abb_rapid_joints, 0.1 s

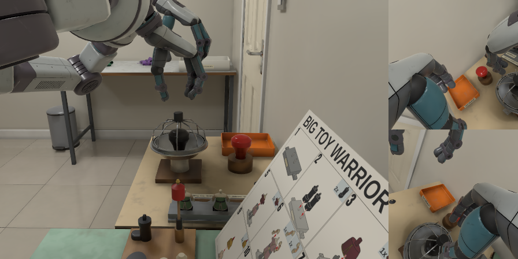R joints 140 -6 -85 95 70 -76 66, 573 406 227, 1 -1 -100, 77 64 0, 45, tips 21 25 153, 30 90 155, 6 90 154. L joints 37 75 42 117 81 -100 16, 543 568 295, 0 0 -100, -100 0 0, 72, tips 22 -12 153, 30 -104 155, 6 -104 154. Torso joints 282. Camera 803 -352 416, -23 91 -34, 97 24 -1
T_ROB_R: MoveAbsJ [140.0,-6.5,-85.2,94.8,70.4,-75.7,66.0], vmax, fine, tool0;
T_ROB_R: g_MoveTo 44.7;
T_ROB_R: Set_thumb [21.4,25.3,153.1];
T_ROB_R: Set_index [29.7,90.4,154.8];
T_ROB_R: Set_middle [5.9,90.4,154.3];
T_ROB_L: MoveAbsJ [37.1,74.5,41.5,117.0,80.8,-99.7,16.5], vmax, fine, tool0;
T_ROB_L: g_MoveTo 71.5;
T_ROB_L: Set_thumb [21.5,-12.2,153.2];
T_ROB_L: Set_index [29.7,-104.0,154.7];
T_ROB_L: Set_middle [5.9,-104.2,154.4];
Set_torso [282.3];

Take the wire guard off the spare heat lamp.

T_ROB_R: MoveAbsJ [141.1,-6.7,-86.2,94.6,71.2,-73.9,66.3], vmax, fine, tool0;
T_ROB_R: g_MoveTo 44.9;
T_ROB_R: Set_thumb [21.5,25.0,153.1];
T_ROB_R: Set_index [29.7,91.1,154.7];
T_ROB_R: Set_middle [5.9,90.6,154.3];
T_ROB_L: MoveAbsJ [37.2,74.5,41.6,117.1,80.9,-99.7,16.6], vmax, fine, tool0;
T_ROB_L: g_MoveTo 71.8;
T_ROB_L: Set_thumb [21.7,-11.8,153.2];
T_ROB_L: Set_index [29.7,-104.9,154.9];
T_ROB_L: Set_middle [5.9,-104.5,154.5];
